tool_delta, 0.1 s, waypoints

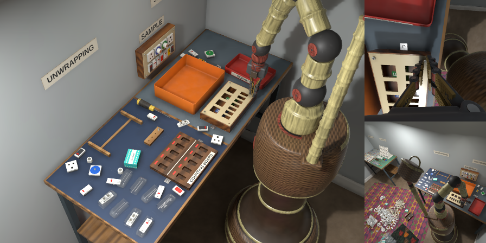R 356 1410 1452, 0 100 0, 88 0 -47, 7. Base. Camera 1474, 0 75 66, 100 0 0

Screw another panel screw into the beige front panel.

R501496500500500585493 B500500500
